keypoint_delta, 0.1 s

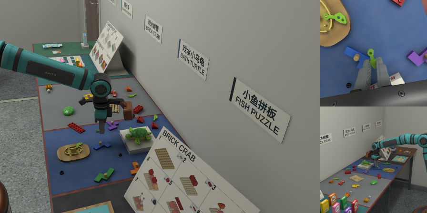R -201 762 1090, 0 100 1, -7 -1 100, 12. Camera 826, 4 50 87, 100 -8 0

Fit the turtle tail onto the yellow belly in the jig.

R455503443506500503494501492
